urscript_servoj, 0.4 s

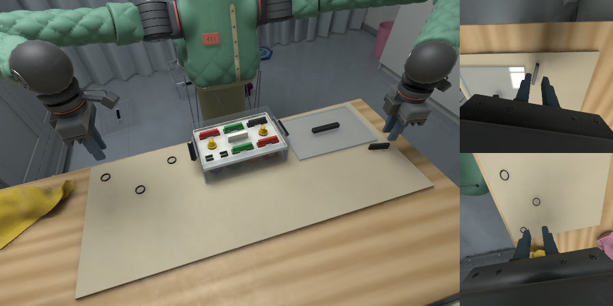R joints 120 66 -108 114 -76 94 -48, 671 -380 183, 0 0 -100, 100 9 0, 24. L joints 109 64 -108 112 98 -86 -52, 704 369 76, 0 0 -100, 99 -17 0, 22. Torso joints 445. Camera 1120 -128 587, -66 7 -74, 19 98 -8
servoj([2.0931, 1.1448, -1.8807, 1.9935, -1.3188, 1.6351, -0.8343]) # right
rq_move(200) # right
servoj([1.9063, 1.1090, -1.8766, 1.9618, 1.7023, -1.5060, -0.9108]) # left
rq_move(205) # left
set_torso([0.445])

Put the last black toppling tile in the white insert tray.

servoj([1.8966, 1.1094, -1.8784, 1.9636, 1.6945, -1.4974, -0.9091]) # left
